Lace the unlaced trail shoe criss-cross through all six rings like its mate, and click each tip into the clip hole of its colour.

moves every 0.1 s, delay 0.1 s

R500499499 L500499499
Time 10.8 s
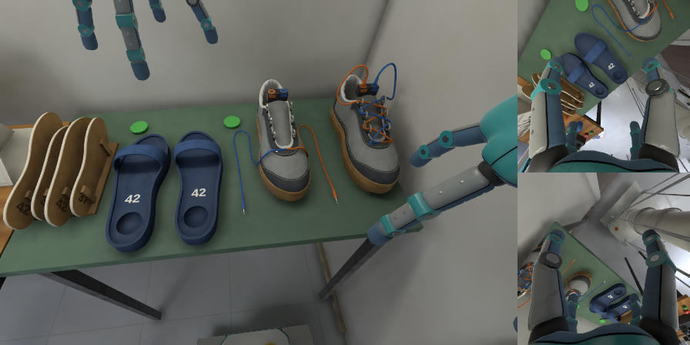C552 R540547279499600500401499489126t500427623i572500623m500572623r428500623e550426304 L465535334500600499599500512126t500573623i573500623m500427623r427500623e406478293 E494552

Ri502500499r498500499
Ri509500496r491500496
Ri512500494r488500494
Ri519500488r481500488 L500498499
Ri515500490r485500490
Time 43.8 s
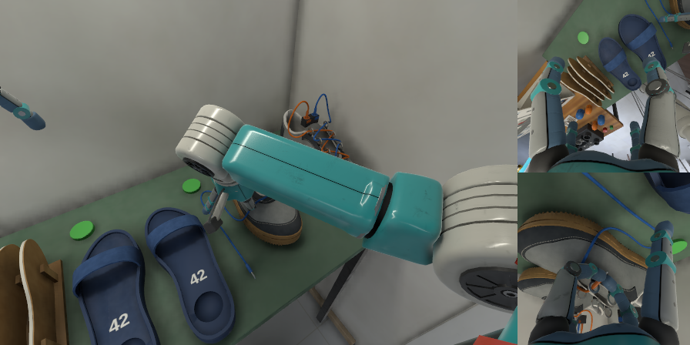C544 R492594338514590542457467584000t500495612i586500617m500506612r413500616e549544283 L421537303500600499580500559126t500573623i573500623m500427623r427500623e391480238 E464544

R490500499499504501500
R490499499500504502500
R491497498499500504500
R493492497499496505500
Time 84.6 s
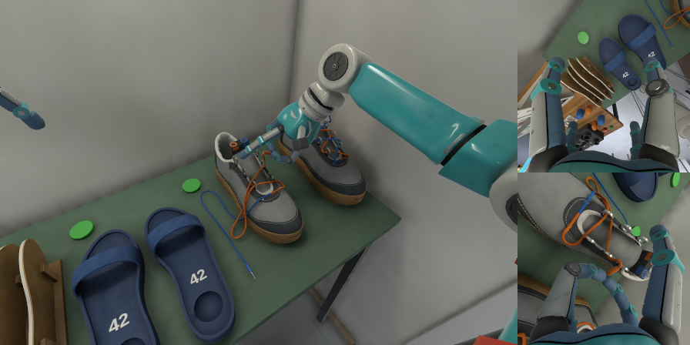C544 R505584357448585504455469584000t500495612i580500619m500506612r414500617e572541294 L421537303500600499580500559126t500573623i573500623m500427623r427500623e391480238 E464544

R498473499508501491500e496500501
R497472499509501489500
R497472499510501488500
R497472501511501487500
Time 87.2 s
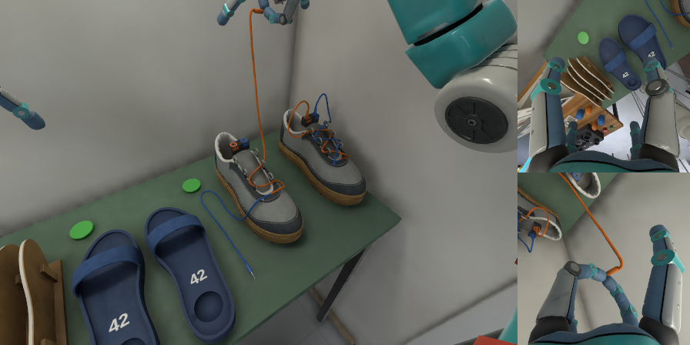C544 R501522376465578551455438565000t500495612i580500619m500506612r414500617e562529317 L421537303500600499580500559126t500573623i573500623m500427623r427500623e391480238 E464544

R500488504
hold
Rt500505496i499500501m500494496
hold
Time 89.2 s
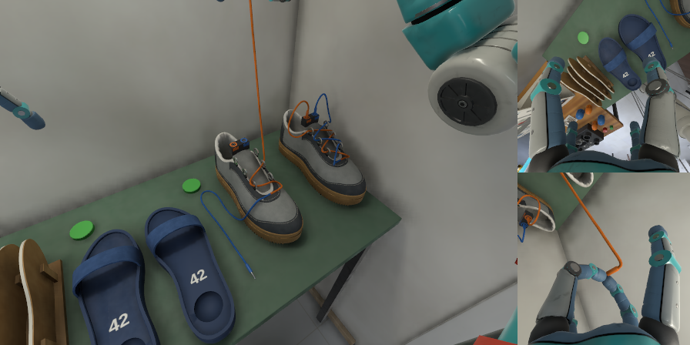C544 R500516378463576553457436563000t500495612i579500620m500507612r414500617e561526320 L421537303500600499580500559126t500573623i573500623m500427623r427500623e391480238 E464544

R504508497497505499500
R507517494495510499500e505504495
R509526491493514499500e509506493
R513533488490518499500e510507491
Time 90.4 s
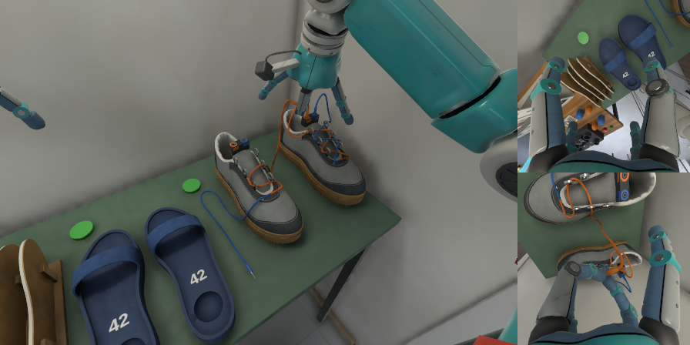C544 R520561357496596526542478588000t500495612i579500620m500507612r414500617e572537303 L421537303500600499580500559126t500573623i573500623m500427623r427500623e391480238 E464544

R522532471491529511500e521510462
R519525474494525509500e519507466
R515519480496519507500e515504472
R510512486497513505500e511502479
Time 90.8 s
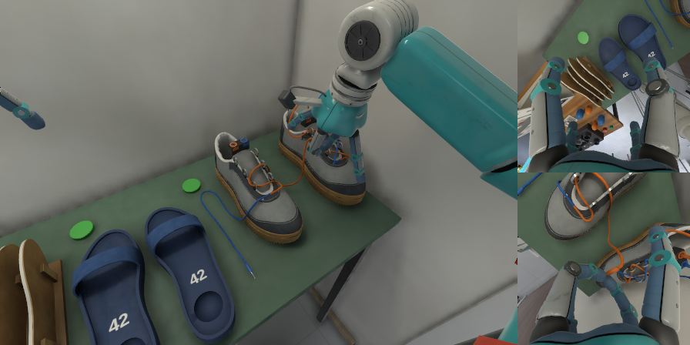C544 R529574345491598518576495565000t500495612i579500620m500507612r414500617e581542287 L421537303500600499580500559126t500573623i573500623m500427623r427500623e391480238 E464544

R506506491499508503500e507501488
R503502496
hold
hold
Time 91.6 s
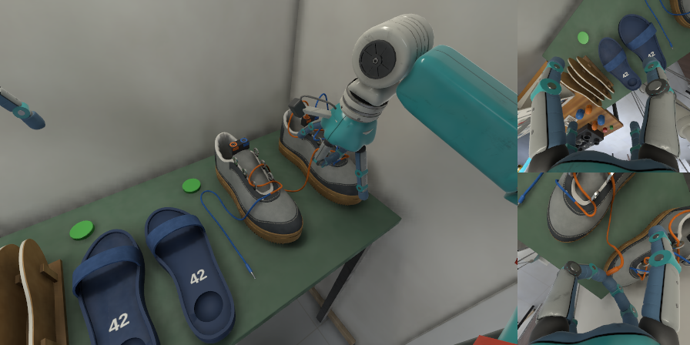C544 R532578342489598517582500557000t500495612i579500620m500507612r414500617e584543281 L421537303500600499580500559126t500573623i573500623m500427623r427500623e391480238 E464544

R499535493492500495500
R501541491491500494500
R503544488492500494500
R505542486494500495500
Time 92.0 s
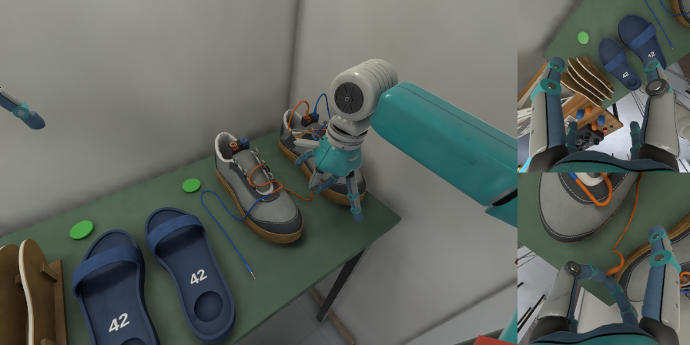C544 R532594339496600504582500557000t500495612i579500620m500507612r414500617e581543281 L421537303500600499580500559126t500573623i573500623m500427623r427500623e391480238 E464544

R507537484496500497500
R508531484
R509523486
R508515489
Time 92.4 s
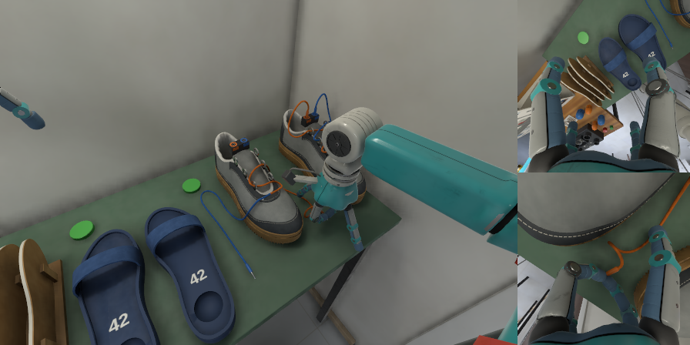C544 R535610332500600499582500557000t500495612i579500620m500507612r414500617e579544278 L421537303500600499580500559126t500573623i573500623m500427623r427500623e391480238 E464544

R505509492
R503504495
R503503495
R503503495t500504497m500493495
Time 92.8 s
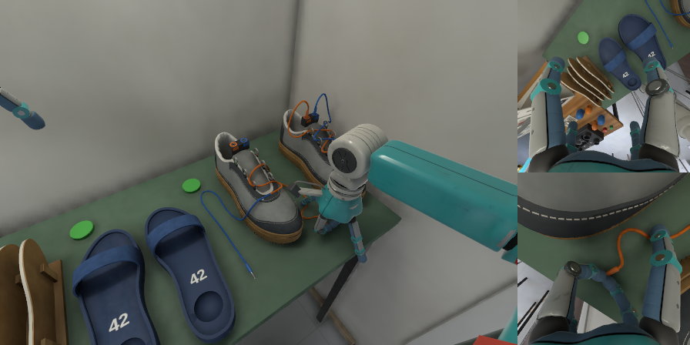C544 R537614329500600500582500557000t500495612i582500619m500507612r414500617e581544275 L421537303500600499580500559126t500573623i573500623m500427623r427500623e391480238 E464544

hold
R501501498i496500502
Rt500501498i499500500m500496496r497500497
Rt500495499i504500497m500503498r494500495
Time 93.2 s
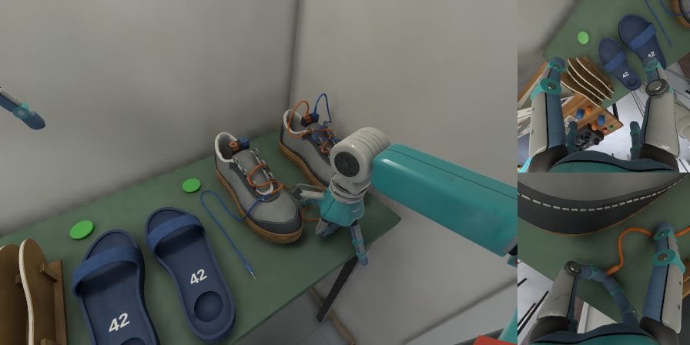C544 R537614329500600501582500557000t500495612i585500617m500507612r414500617e581544273 L421537303500600499580500559126t500573623i573500623m500427623r427500623e391480238 E464544

Rt500491500i508500494m500507499
Ri509500493m500508500
Ri509500493
Rt500498500r495500496
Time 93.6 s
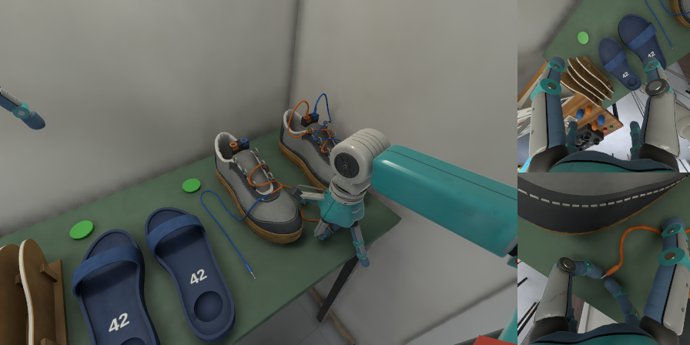C544 R538615328500600500582500557012t500487611i593500611m500512611r412500616e581544273 L421537303500600499580500559126t500573623i573500623m500427623r427500623e391480238 E464544

Ri503500498
hold
Ri499500501
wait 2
Rr497500497
hold
R500499500
Rr496500497
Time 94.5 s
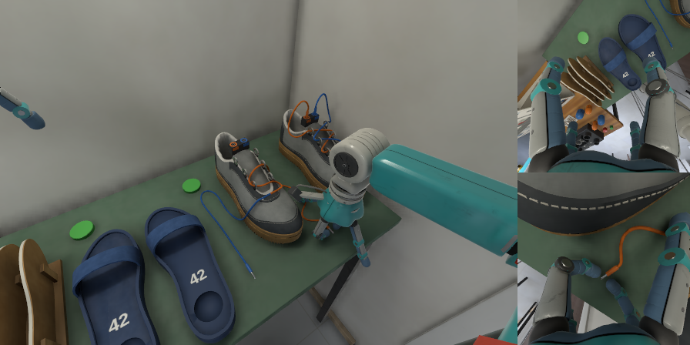C544 R537615328500600500582500557015t500486611i596500609m500514611r411500614e581544274 L421537303500600499580500559126t500573623i573500623m500427623r427500623e391480238 E464544

hold
hold
R501487500r497500497e506498501
R501475500r497500497
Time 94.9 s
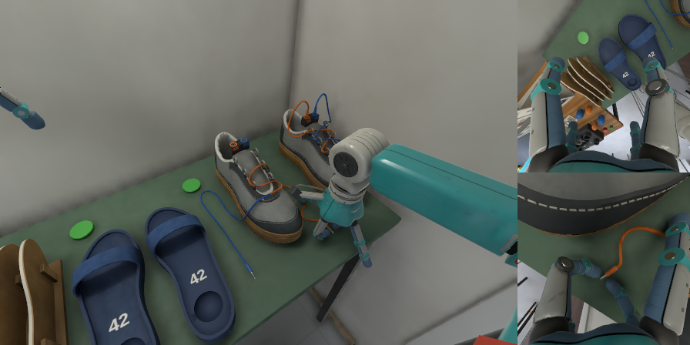C544 R537614329500600500582500557015t500486611i596500609m500514611r407500612e581544274 L421537303500600499580500559126t500573623i573500623m500427623r427500623e391480238 E464544

R501465499r497500497
R501458499
R501454499r494500495
R501456499
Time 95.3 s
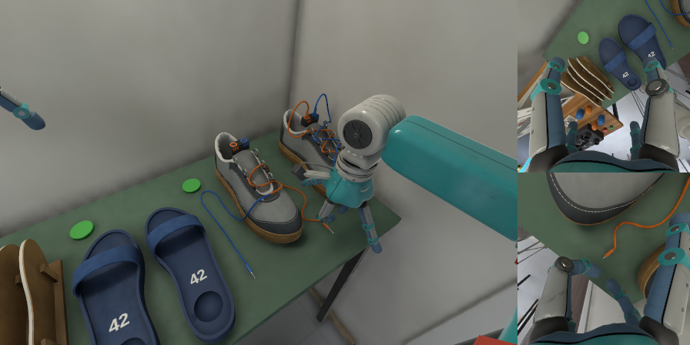C544 R537599329500600500582500557015t500486611i596500609m500514611r408500612e584544274 L421537303500600499580500559126t500573623i573500623m500427623r427500623e391480238 E464544

R501471499r497500497
Rr498500498
hold
hold
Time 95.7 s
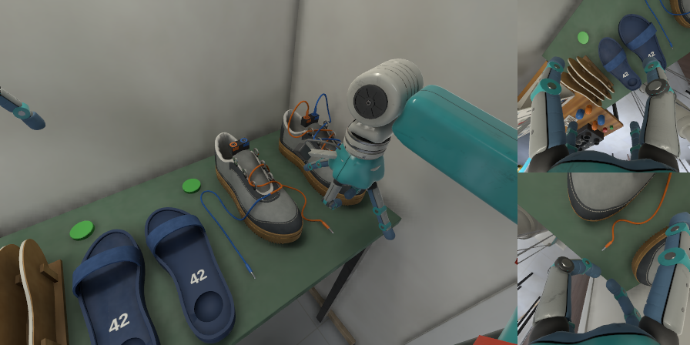C544 R538589329500600500582500557015t500486611i596500609m500514611r406500610e585543275 L421537303500600499580500559126t500573623i573500623m500427623r427500623e391480238 E464544

R500499500
hold
R500499500500499500500
R500499500500497500500
R500499500500494500500
R500499499500491500500e502499501
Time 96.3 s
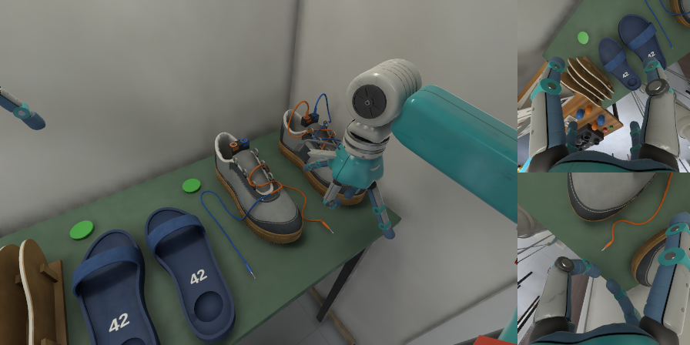C544 R537589329500600500581500558015t500486611i596500609m500514611r405500610e585543275 L421537303500600499580500559126t500573623i573500623m500427623r427500623e391480238 E464544

R500499499500488500500e501500500
R500499500500485501500e500500500
R500498500500482501500e500500501
R499498500501479500500e500500501
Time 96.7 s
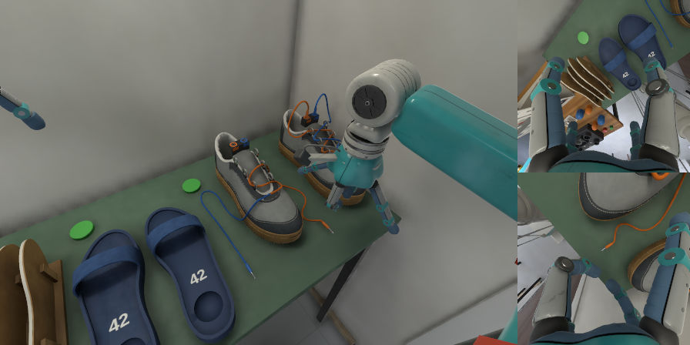C544 R537589329500600500570500572015t500486611i596500609m500514611r405500610e586543276 L421537303500600499580500559126t500573623i573500623m500427623r427500623e391480238 E464544

R499499500501476500500e500500502
R499499501500474500500e500499503
R500499501500472500500e500499503
R500499501500470500500e500499502
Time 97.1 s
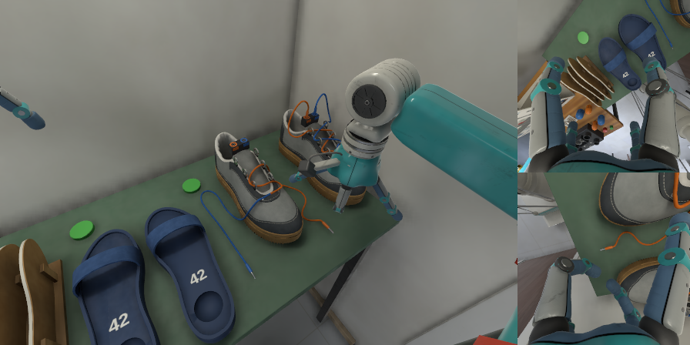C544 R537589329500600500541500591015t500486611i596500609m500514611r405500610e586543277 L421537303500600499580500559126t500573623i573500623m500427623r427500623e391480238 E464544

R499499501500468500500e501500502
R499498501501467500500e501500503
R499499501501466500500e501500503
R500499501500465500500e500499503
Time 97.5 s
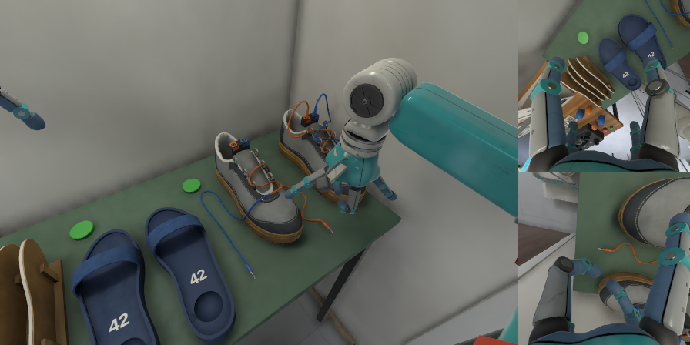C544 R537589330500600500495500600015t500486611i596500609m500514611r405500610e586543278 L421537303500600499580500559126t500573623i573500623m500427623r427500623e391480238 E464544

R499499501500464500500e500499503
R499499501500463500500e500499503
R499499501500463500500e501499503
R500499501500463500500e501499502
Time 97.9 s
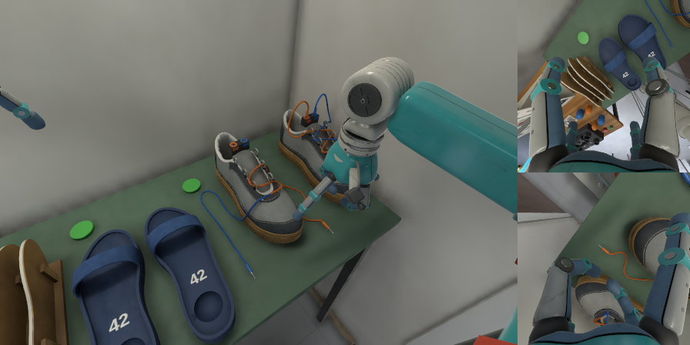C544 R536589331500600500445500583015t500486611i596500609m500514611r405500610e586542279 L421537303500600499580500559126t500573623i573500623m500427623r427500623e391480238 E464544

R500499500500463500500e501500502
R499498500500464500500e501500502
R499498501501466500500e500500503
R499499502501467500500e501499502
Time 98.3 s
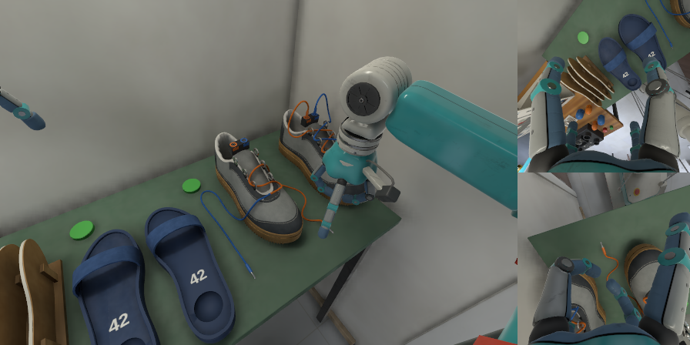C544 R536589331500600500409500542015t500486611i596500609m500514611r405500610e587542280 L421537303500600499580500559126t500573623i573500623m500427623r427500623e391480238 E464544

R500499501500468500500e500499502
R500498501500470500500e500499502
R500498501500472500500e501500502
R500499500500474500500e501500502
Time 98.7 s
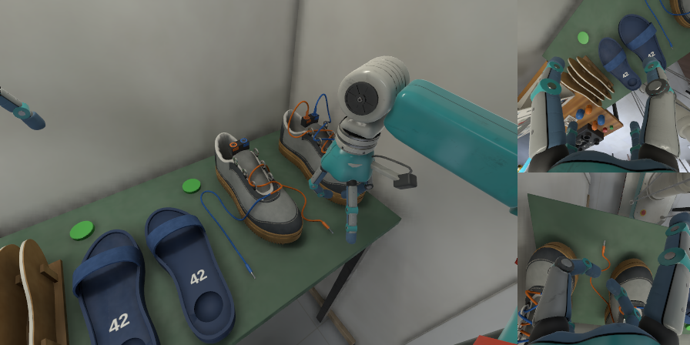C544 R535589332500600500400500496015t500486611i596500609m500514611r405500610e587542281 L421537303500600499580500559126t500573623i573500623m500427623r427500623e391480238 E464544

R500499500500477500500e501500501
R499499500500480500500e500499501
R499499500500483500500e500499501
R500499500500485500500e501500501
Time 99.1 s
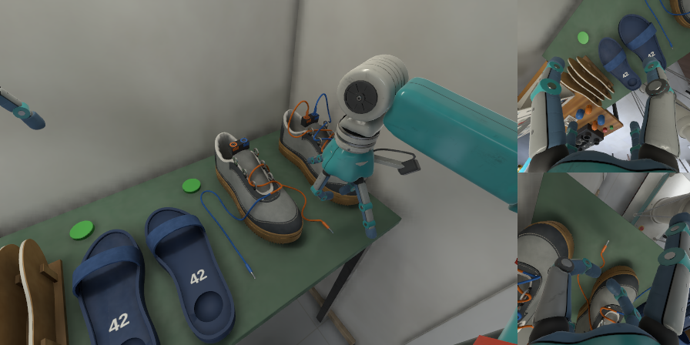C544 R535589332500600500408500461015t500486611i596500609m500514611r405500610e587542282 L421537303500600499580500559126t500573623i573500623m500427623r427500623e391480238 E464544

R501499500500488500500
R500499500500491500500e500500500
R500498500500495500500
R500499499500498500500
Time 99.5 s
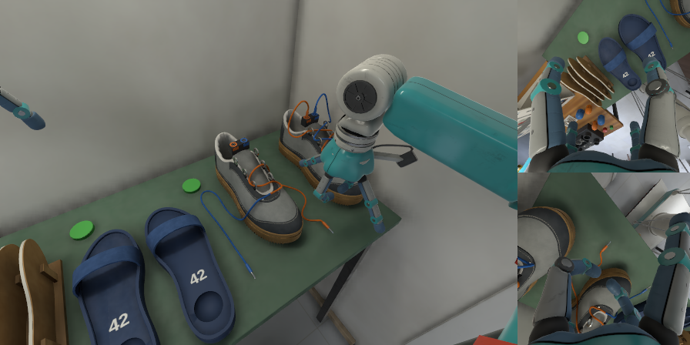C544 R535589332500600500417500445015t500486611i596500609m500514611r405500610e587541283 L421537303500600499580500559126t500573623i573500623m500427623r427500623e391480238 E464544

R501499499
R501499499
hold
hold
R500511499
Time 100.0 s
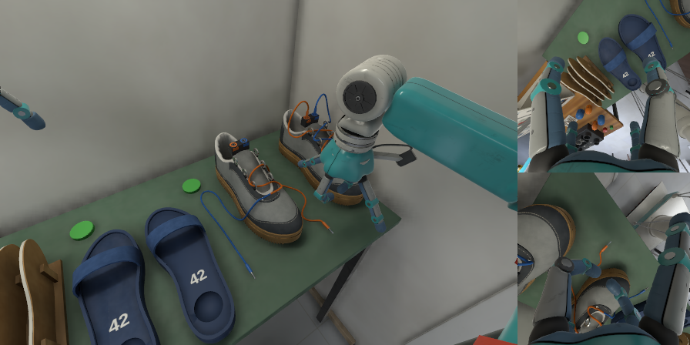C544 R535589332500600500418500443015t500486611i596500609m500514611r405500610e587541283 L421537303500600499580500559126t500573623i573500623m500427623r427500623e391480238 E464544

R500524500
R500529500
R500528500
R500524499
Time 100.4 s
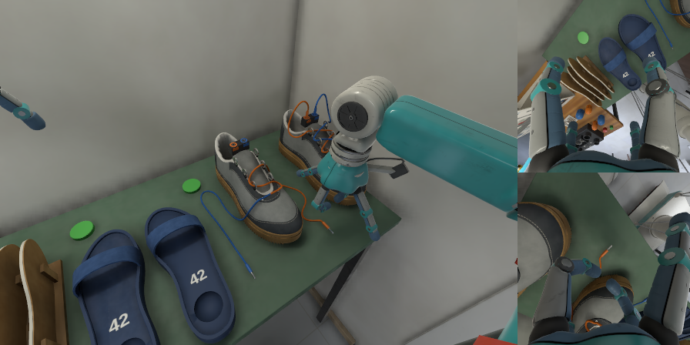C544 R535598332500600500418500443015t500486611i596500609m500514611r405500610e586542282 L421537303500600499580500559126t500573623i573500623m500427623r427500623e391480238 E464544

R500518499
R500509500
hold
hold
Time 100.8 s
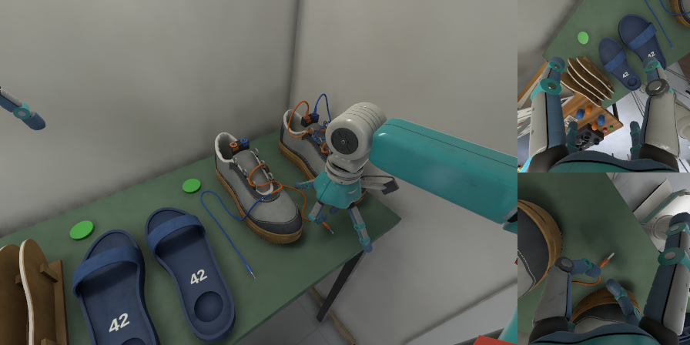C544 R535606332500600500418500443015t500486611i596500609m500514611r405500610e585542282 L421537303500600499580500559126t500573623i573500623m500427623r427500623e391480238 E464544

R501498499
hold
hold
hold
R499505501
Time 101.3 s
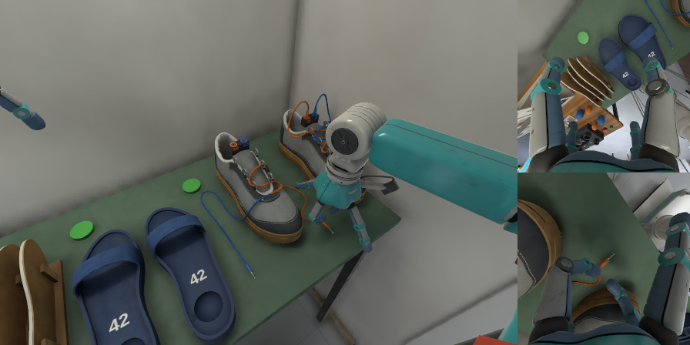C544 R535606332500600500418500443015t500486611i596500609m500514611r405500610e585542282 L421537303500600499580500559126t500573623i573500623m500427623r427500623e391480238 E464544

R498511502
R498514502500499500500e492502500
R498514501
R498512501
